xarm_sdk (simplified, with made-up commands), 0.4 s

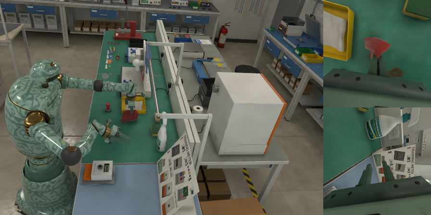R 578 -198 969, 87 0 -50, 50 -2 87, 30. L 623 171 912, 6 4 -100, -1 -100 -4, 4. Base. Camera 538 -1417 2107, 15 80 -58, 99 -12 9
right.set_servo_cartesian([578.4, -198.1, 969.5, 119.8, -0.9, 89.6])
right.set_gripper_position(233)
left.set_servo_cartesian([623.0, 171.3, 911.6, -177.6, -3.3, -0.7])
left.set_gripper_position(29)
base.move(0.0, 0.0, 0.0)

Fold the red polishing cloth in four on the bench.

right.set_servo_cartesian([578.4, -198.2, 969.3, 119.8, -0.9, 89.6])
left.set_servo_cartesian([626.0, 194.6, 953.4, -178.8, -3.2, -0.6])
left.set_gripper_position(40)
base.move(-0.1, -0.1, 0.0)
